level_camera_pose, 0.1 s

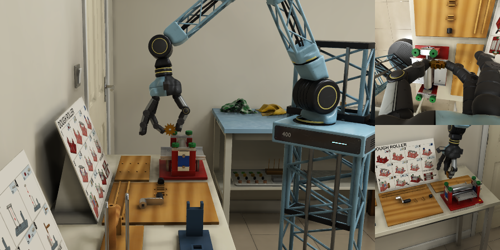R -56 359 1624, 13 97 -20, -99 12 -4, 35, tips 0 -31 175, 30 95 176, 0 27 178, -30 95 176. Base. Camera 1404, 0 21 98, 100 -2 0
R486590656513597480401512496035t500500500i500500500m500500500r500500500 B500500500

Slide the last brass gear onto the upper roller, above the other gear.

R488590670518596481402517496020t500517495m500475491
